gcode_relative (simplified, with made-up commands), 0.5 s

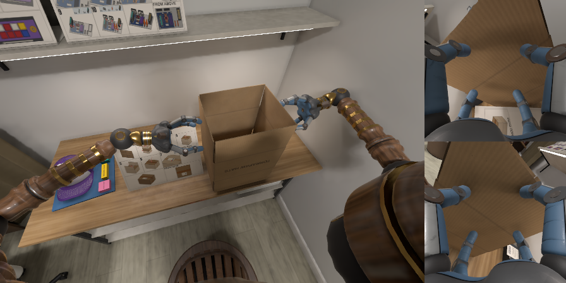R 606 -431 346, -7 97 -22, 100 6 -5, 129, tips 0 -75 179, 74 0 179, 0 74 179, -75 0 179. L 577 -29 336, 6 -97 -22, -99 -8 10, 130, tips 0 75 179, 75 0 179, 0 -75 179, -75 0 179. Base. Camera 111 -16 876, 61 -11 -78, -18 -98 0

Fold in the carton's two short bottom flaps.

T1 G91 G1 X0.2 Y-1.4 Z75.2 A-10.1 B-28.6 C12.0 S129.1
T2 G91 G1 X-0.2 Y1.5 Z80.0 A15.0 B-28.6 C-13.7 S130.3
